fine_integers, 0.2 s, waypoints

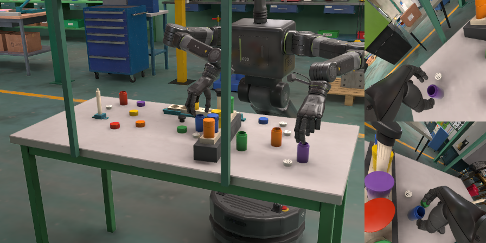R 558 1 84, 0 0 -100, 92 -39 0, 47, tips 15 15 124, 24 77 125, 7 77 125, -10 40 66, -21 39 60. L 622 459 92, 0 0 -100, -100 -4 0, 54, tips 15 -13 124, 24 -81 126, 6 -81 125, -10 -40 66, -21 -39 59. Base. Camera 1934 921 632, -76 -56 -34, -58 81 -3
55839,138,8377,26186,17354,19,4699,1468,1521,12422,2371,7717,12502,666,7724,12514,-976,4039,6592,-2136,3869,5951,62166,45894,9201,-22590,21778,-2,5358,1530,-1285,12410,2383,-8140,12553,625,-8146,12509,-999,-4021,6605,-2136,-3936,5945,0,0,0

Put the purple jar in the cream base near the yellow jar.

55877,109,6359,26186,17345,15,3964,1468,1921,12422,2371,7317,12502,666,7224,12514,-978,4044,6597,-2124,3925,5933,62163,45878,9210,-22592,21781,-4,5362,1545,-1272,12409,2377,-8150,12595,622,-8151,12505,-1003,-4021,6610,-2104,-3940,5954,-3,-4,1
